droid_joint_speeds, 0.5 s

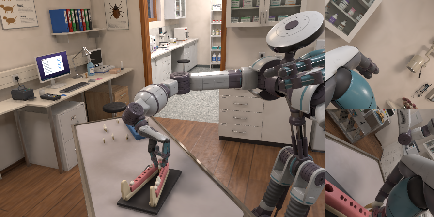R joints 100 23 -94 71 142 -73 -115, 722 84 122, 12 44 -89, -81 56 17, 0, tips 22 44 153, 24 72 154, 9 56 79. L joints 47 57 32 123 45 -85 90, 549 584 598, 91 -34 -22, -38 -91 -17, 119, tips 21 14 152, 30 -130 154, 6 -130 154. Torso joints 545. Base. Camera 939 1097 740, -22 -92 -33, -97 25 -5

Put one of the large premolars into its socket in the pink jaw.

[-0.02, -0.06, 0.00, -0.08, -0.01, -0.05, -0.04, 1.00, 0.000, 0.000, 0.000, 0.000, 0.000, 0.000, 0.000, 0.000, 0.000, 0.00, 0.00, 0.01, 0.00, 0.00, 0.00, -0.01, 0.00, 0.000, 0.000, 0.000, 0.000, 0.000, 0.000, 0.000, 0.000, 0.000, 0.000, 0.000, 0.000, 0.000]
